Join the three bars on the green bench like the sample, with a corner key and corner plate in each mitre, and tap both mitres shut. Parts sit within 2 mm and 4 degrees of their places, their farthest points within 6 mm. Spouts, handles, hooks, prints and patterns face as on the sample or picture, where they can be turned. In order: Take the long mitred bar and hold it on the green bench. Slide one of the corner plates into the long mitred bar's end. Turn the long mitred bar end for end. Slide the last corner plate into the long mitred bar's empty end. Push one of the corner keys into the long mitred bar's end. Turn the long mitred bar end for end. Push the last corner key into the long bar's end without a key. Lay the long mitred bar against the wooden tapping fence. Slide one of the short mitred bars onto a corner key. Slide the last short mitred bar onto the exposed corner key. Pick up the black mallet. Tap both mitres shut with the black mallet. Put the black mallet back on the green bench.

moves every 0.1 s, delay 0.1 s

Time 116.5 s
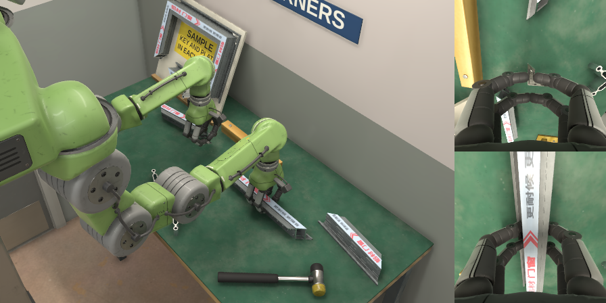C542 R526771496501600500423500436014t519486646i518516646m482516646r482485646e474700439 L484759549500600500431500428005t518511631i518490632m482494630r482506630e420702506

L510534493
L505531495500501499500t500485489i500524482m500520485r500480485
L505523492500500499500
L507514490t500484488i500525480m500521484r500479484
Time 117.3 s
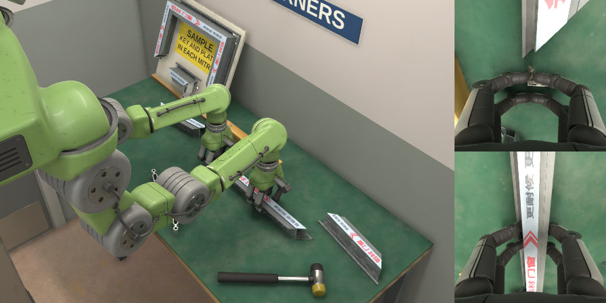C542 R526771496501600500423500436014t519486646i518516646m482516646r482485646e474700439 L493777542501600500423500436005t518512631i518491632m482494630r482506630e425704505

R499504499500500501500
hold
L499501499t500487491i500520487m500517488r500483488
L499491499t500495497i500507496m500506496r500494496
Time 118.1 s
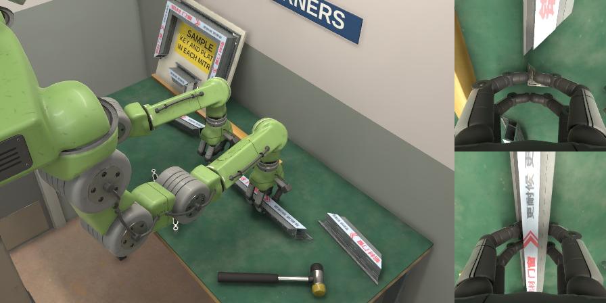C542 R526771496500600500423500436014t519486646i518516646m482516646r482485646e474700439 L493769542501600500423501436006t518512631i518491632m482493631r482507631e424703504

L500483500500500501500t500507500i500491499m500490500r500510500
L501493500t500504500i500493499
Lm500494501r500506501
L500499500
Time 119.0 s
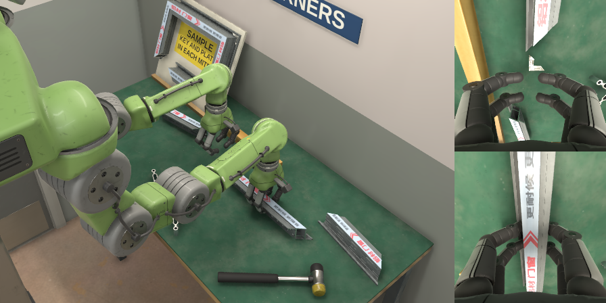C542 R526771496500600500423500436014t519486646i518516646m482516646r482485646e474700439 L493760542500600500423500436021t518519631i518482631m482482631r482518631e425700505

L499524499500499501500
L499527499500498500500
L499526499
L499522499501499500500
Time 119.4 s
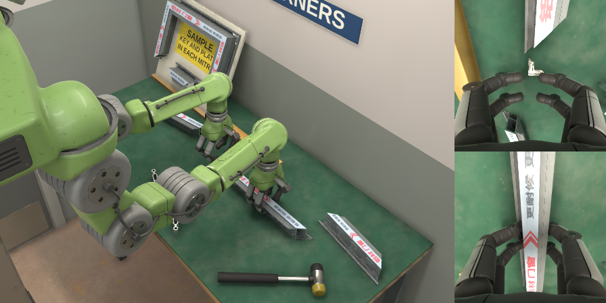C542 R526771496500600500423500436014t519486646i518516646m482516646r482485646e474700439 L493769542500600500424499435021t518518631i518482631m482482631r482518631e425702505

L499516499
L499511499
L500506500
L500504499
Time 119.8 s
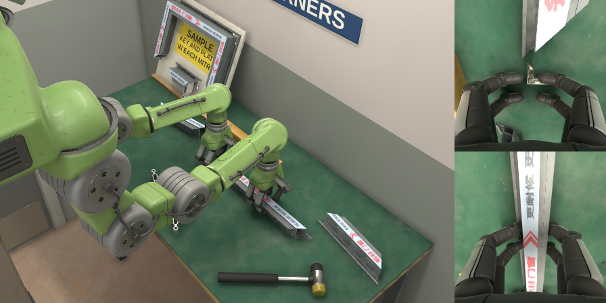C542 R526771496500600500423500436014t519486646i518516646m482516646r482485646e474700439 L492776542499600500425500434021t518518631i518482631m482482631r482518631e425704505

L500503499
hold
hold
hold
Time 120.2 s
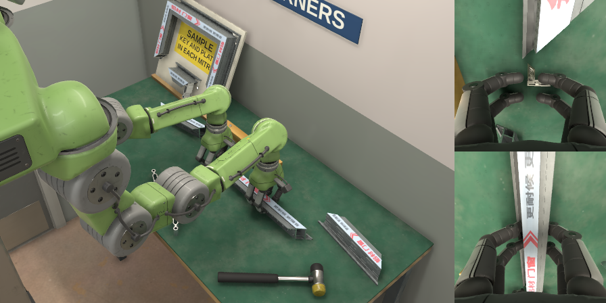C542 R526771496500600500423500436014t519486646i518516646m482516646r482485646e474700439 L493777542500600500425500434020t518518630i518482630m482482630r482518630e426704505

L499501499t500497500i500502500m500503500r500497500
Lt500495500i500505500m500505500r500495500
hold
Lt500496500i500505500m500505500r500495500
Li500504500m500505500r500495500
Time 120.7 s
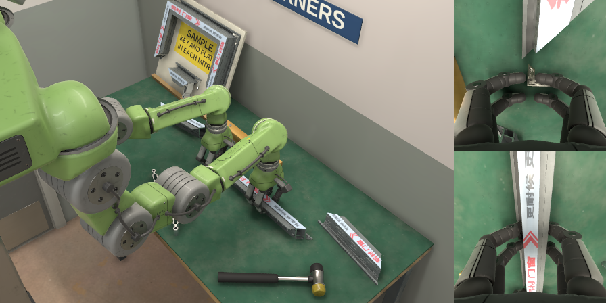C542 R526771496500600500423500436014t519486646i518516646m482516646r482485646e474700439 L493777542500600500425500434011t518514630i518486630m482486630r482514630e425704505

Lt500497500i500504500m500505500r500495500
Lt500497500i500504500m500505500r500495500
Lt500497500i500504500m500505500r500495500
Lt500502500i500499500m500505500r500495500
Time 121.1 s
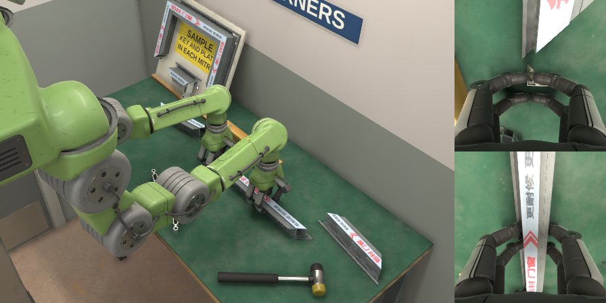C542 R526771496500600500423500436014t519486646i518516646m482516646r482485646e474700439 L493777542500600500425500434006t518511630i518489630m482492630r482508630e425704505

Lt500497498i500505497m500504497r500496497
hold
Lt500496499i500506498m500504497r500496497
Lt500495498i500507497m500505497r500495497
Li500508496m500506497r500494497
Li500509496
Lt500494497i500510495m500507496r500493496
hold
Lt500493496i500511494m500509495r500491495
Lt500492496i500512494
Li500513493m500510494r500490494
hold
L500500499t500491495i500515492m500512493r500488493
L499497499t500490494i500515490m500512492r500488492
L499494499
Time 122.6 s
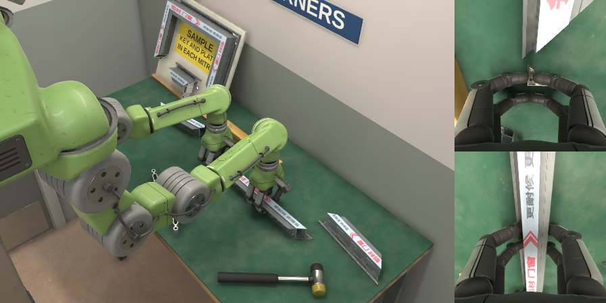C542 R526771496500600500423500436014t519486646i518516646m482516646r482485646e474700439 L493777542500600500425500434005t518511631i518490631m482494629r482506629e425704505

L500496501500502500500t500489493i500517489m500514491r500486491
L500501502500504500500
L500505501t500488492i500518488m500515490r500485490
L500505500i500519487m500516489r500484489
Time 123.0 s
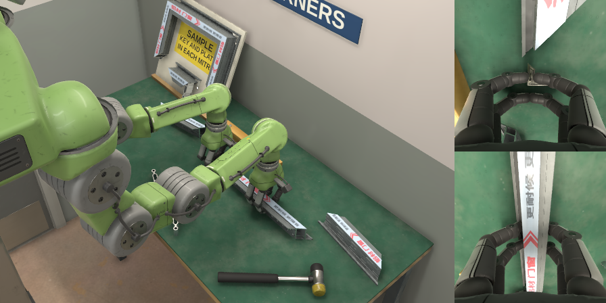C542 R526771496500600500423500436014t519486646i518516646m482516646r482485646e474700439 L493777542500600500422500437005t518511631i518490631m482494629r482506629e426704505

Lt500487491
Li500520486m500517488r500483488
Ri501461476m501463478r501535481
Lt500486491i500522485m500519487r500481487
Lt500485490i500522484m500519486r500481486
L500500499i500523483m500520485r500480485
L501499499t500484489i500524482m500521484
L504498498
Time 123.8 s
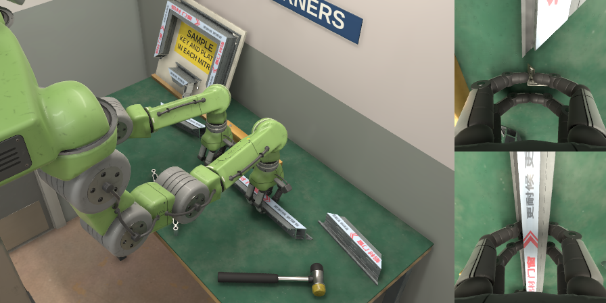C542 R526771496500600500423500436014t519486646i518516646m482516646r482485646e474700439 L493777542500600500422500437005t518511631i518490631m482494630r482506630e426704505

L505497498
L503498498
hold
hold
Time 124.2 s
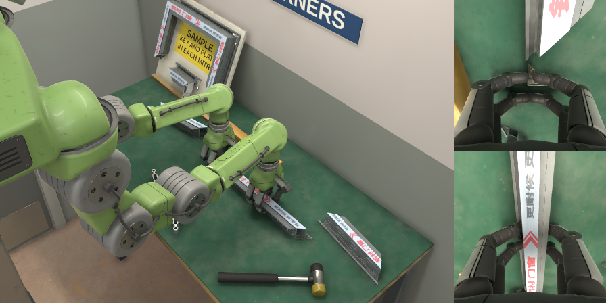C542 R526771496500600500423500436014t519486646i518516646m482516646r482485646e474700439 L494776542500600500422500437005t518511631i518490631m482494630r482506630e427703505

L500499500500499500500
hold
hold
L500500498
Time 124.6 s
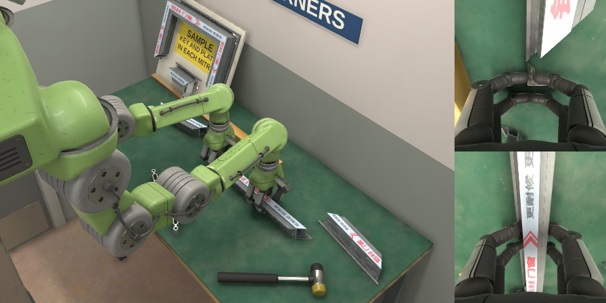C542 R526771496500600500423500436014t519486646i518516646m482516646r482485646e474700439 L494776542500600500423500436005t518511631i518490631m482494630r482506630e427702505

L501500497
L502500497
L502500497
L502500496
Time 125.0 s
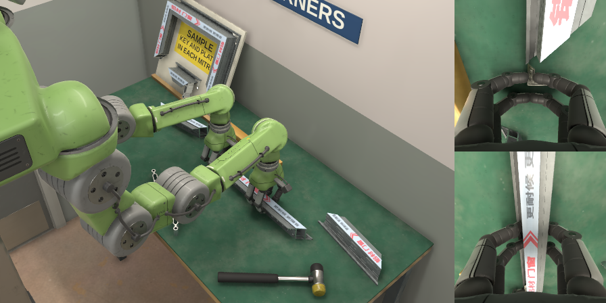C542 R526771496500600500423500436014t519486646i518516646m482516646r482485646e474700439 L495776541500600500423500436005t518511631i518490631m482494630r482506630e428702505

L502500496
hold
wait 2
Lt500491495i500513492m500512493r500488493
Lt500499500i500501500m500501500r500499500
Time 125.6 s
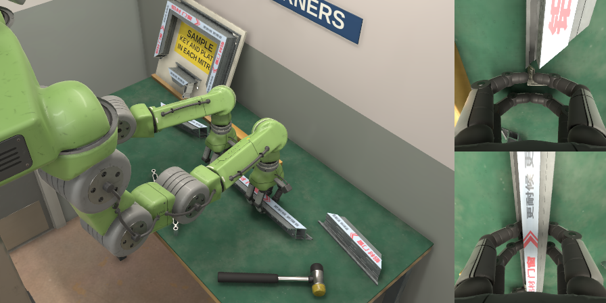C542 R526771496500600500423500436014t519486646i518516646m482516646r482485646e474700439 L496776540500600500423500436005t518511631i518490631m482494630r482506630e428702505

Lt500501500i500499500m500499500r500501500
Lt500502500i500498500m500498500r500502500
Lt500503500i500497500m500498500r500502500
Lt500506500i500494500m500492500r500508500
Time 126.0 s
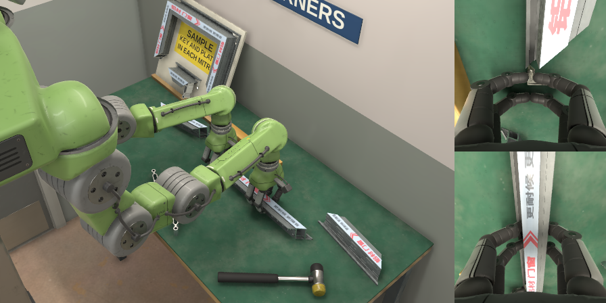C542 R526771496500600500423500436014t519486646i518516646m482516646r482485646e474700439 L496776540500600500423500436006t518512631i518489631m482493630r482507630e428702505

Lm500491500r500509500
Lt500503499
hold
hold
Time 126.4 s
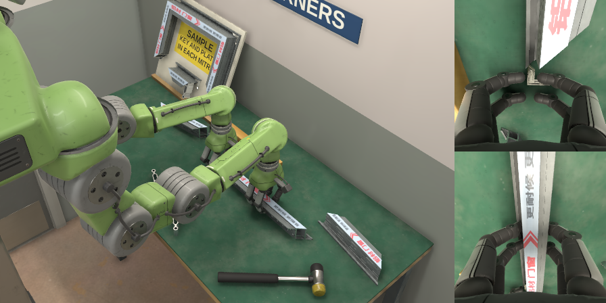C542 R526771496500600500423500436014t519486646i518516646m482516646r482485646e474700439 L496776540500600500423500436017t518517631i518484631m482485630r482515630e428702505

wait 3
Rt499525487i501462476m501463478r501535481
hold
hold
L499497501
L498494505
L498494511500501500500
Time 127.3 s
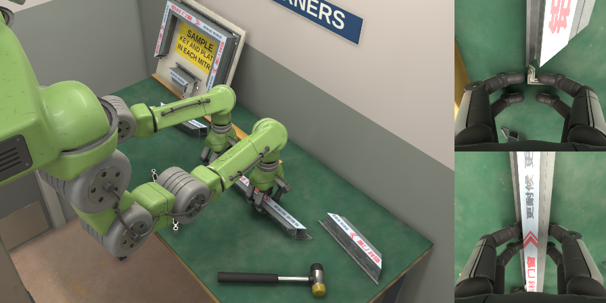C542 R526771496500600500423500437014t518486646i518516646m482516646r482485646e474700439 L496776540500600500423500436018t518518630i518483631m482483630r482517630e428702505

L498497518
L498501518
L499505512
L500506504
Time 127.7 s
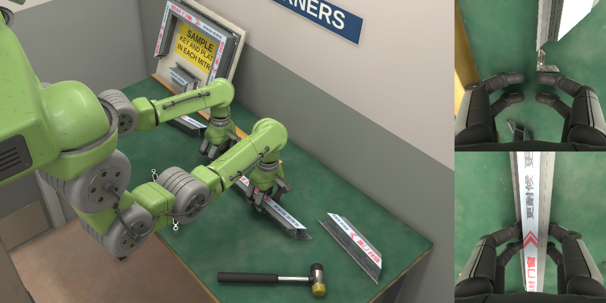C542 R526771496500600500423500437014t518486646i518516646m482516646r482485646e474700439 L495775547500600500422500437018t518517630i518483631m482483630r482517630e429700508

L503504496
L506501492
L507500491
L506500491t500499500
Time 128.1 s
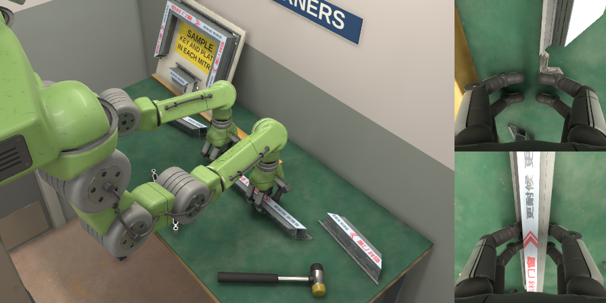C542 R526771496500600500423500437014t518486646i518516646m482516646r482485646e474700439 L497777546500600500422500437018t518518630i518484631m482483630r482517630e430699509

L506500491
L506500491
L506500491t500500501
L506500492
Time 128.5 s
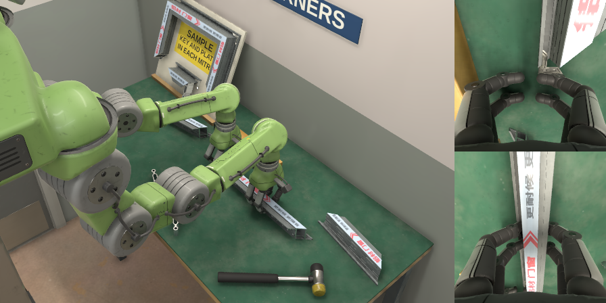C542 R526771496500600500423500437014t518486646i518516646m482516646r482485646e474700439 L499777543500600500422500437017t518516630i518484631m482483630r482517630e432699507

L505500493
L503501495
L501501497500500500500t500501501
Lt500501502
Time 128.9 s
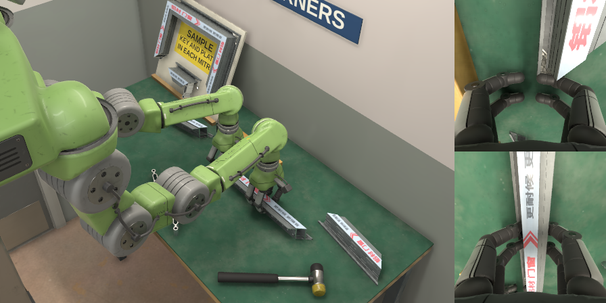C542 R526771496500600500423500437014t518486646i518516646m482516646r482485646e474700439 L501777540500600500422500437017t518516630i518484631m482483630r482517630e433698506

hold
hold
L497496502t500502502
L493490504
Re501500501 L490478503t500501500e489507498
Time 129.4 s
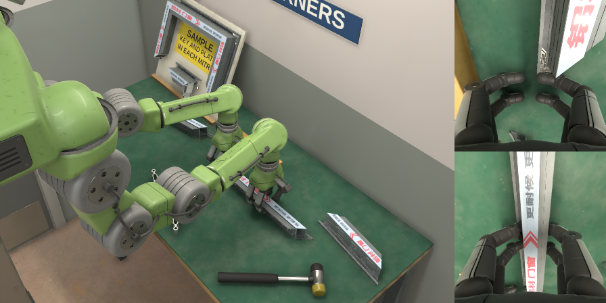C542 R526771496500600500423500437014t518486646i518516646m482516646r482485646e474700439 L500775541500600500422500437018t518518632i518484631m482483630r482517630e432699506

L489469500t500499499e489505497
L490470499e492501497
L493477499
L496488499
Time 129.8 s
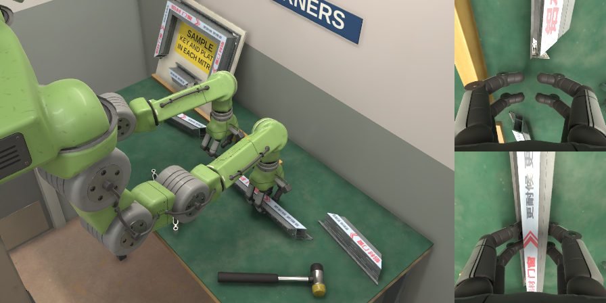C542 R526771496500600500423500437014t518486646i518516646m482516646r482485646e474699439 L496763541500600500422500437017t518517631i518484631m482483630r482517630e427700505

hold
L499500500
hold
hold
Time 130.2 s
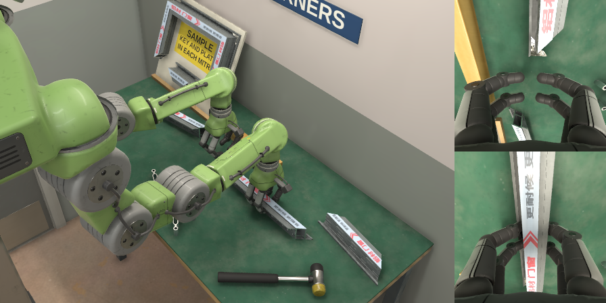C542 R526771496500600500423500437014t518486646i518516646m482516646r482485646e474699439 L496762541500600500422500437017t518517631i518484631m482483630r482517630e428700505

hold
R499493498 L495491501500496500500t500501499i500498499m500499500r500501500
R499481498 L487483504500490500500
R500469500 L472486509500477500500t500501500i500499500
R498466500500502500500 L457494514500465500500
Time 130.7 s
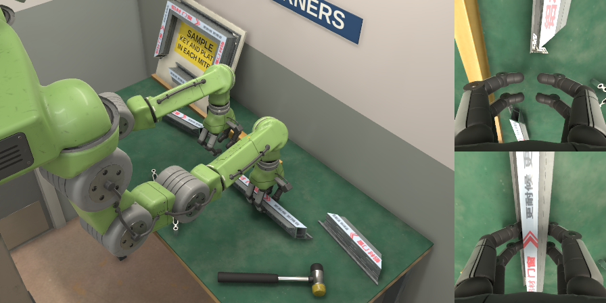C542 R526768495500600500423500437014t518485646i518516646m482516646r482485646e474699438 L494759542500600500427500432019t518518630i518482630m482483630r482517630e426700505

R497472500500514500500 L449499517500459500500
R498480501500528500500 L448500518500457500500
R498491501500538500500 L449501518500457501500
R499497501500542500500 L450502518500457501500
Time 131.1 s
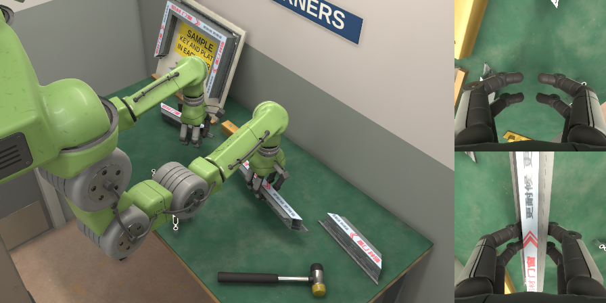C542 R526756496500600500411500454014t518485646i518516646m482516646r482485646e474696438 L474758549501600500475500403020t518518631i518482631m482482630r482518630e412703503

R499499501500544500500 L451501517500457501500e474505497
R499498501500545500500 L450501517500457501500e476504496
R498499500500544500500 L450500517500458501500e478501496
R497499500500544500500 L449500517500457501500e480499496
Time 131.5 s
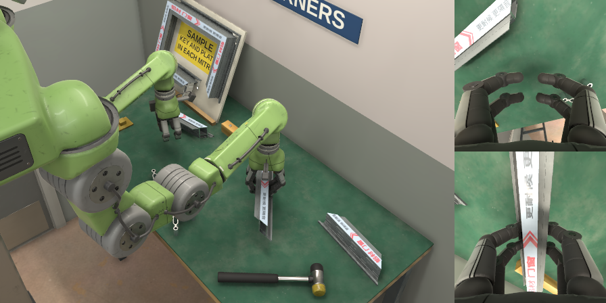C542 R526756497500600500401500517014t518485646i518516646m482516646r482485646e474698439 L453758557500600500538500408020t518518631i518482631m482482630r482518630e400705501

R498499500500544500500 L449501517500457501500e482499497
R499498501500545500500 L449501517500457501500e484498498
R499499501500545500500e502501502 L450500517500458501500e485499499
R498499500500544500500 L450500517501458501500
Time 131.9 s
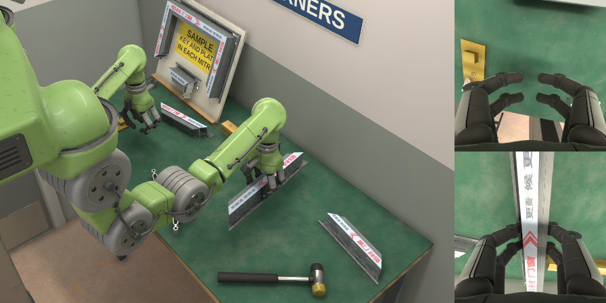C542 R525756497500600500432500574014t518485646i518516646m482516646r482485646e474700440 L431759565500600499586499449020t518518631i518482631m482482630r482518630e391704500

R498499500501544500500 L450500518501457501500
R498499500501545500500 L450501517500457501500
R498499500500545500500 L452500516500459501500
R499498501500544500500 L456500515501463501500
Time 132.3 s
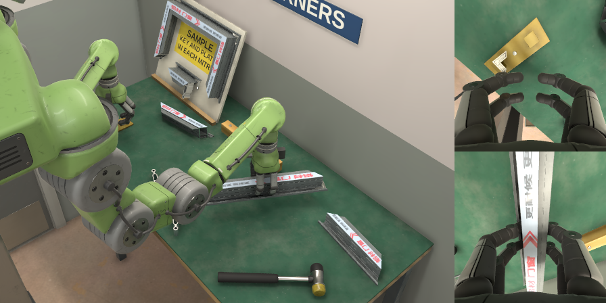C542 R524756498500600500501500600014t518485646i518516646m482516646r482485646e474703440 L407759574500600499598500518020t518518631i518482631m482482630r482518630e384702501

R499499500500544500500 L465500512501471501500e493492506
R499499500500544500500e501502501 L476499508501480500500e495483505
R498499500500539500500 L488499503501490500500e498485503
R498499499500531500500
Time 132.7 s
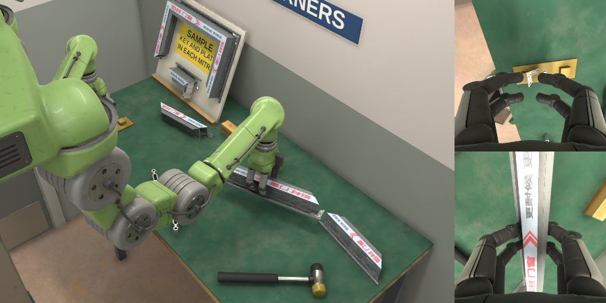C542 R524756498500600500555500584014t518485646i518516646m482516646r482485646e474704440 L394759579501600499585500553020t518518631i518482631m482482630r482518630e382699502

R499499499500518500500 L500499498500500501500
hold
hold
hold
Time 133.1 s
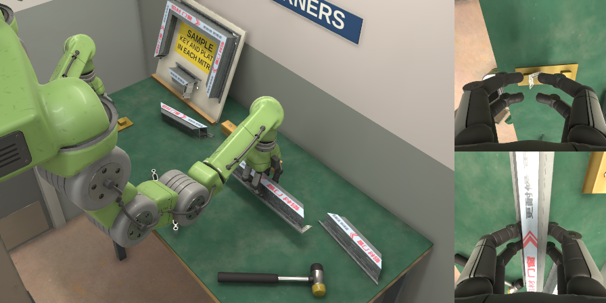C542 R523756499500600500577500564014t518485646i518516646m482516646r482485646e474704441 L393759579500600500584500555020t518518631i518482631m482482630r482518630e382697503

hold
hold
L499499498
R500500498
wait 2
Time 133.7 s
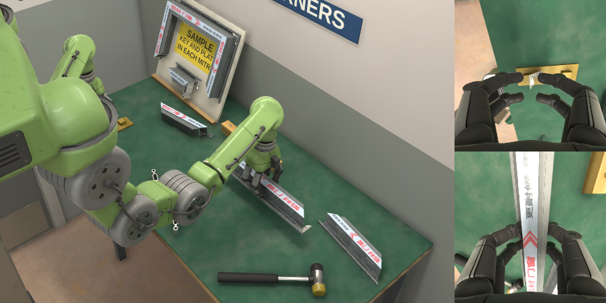C542 R524756499500600500577500564014t518485646i518516646m482516646r482485646e474704441 L393759579500600500584500555020t518518631i518482631m482482630r482518630e382697502

hold
R499507499 L503502500500514500500i500499500m500499500r500501500
R499516499 L505505501500529500500
R499522499 L507507503500538500500
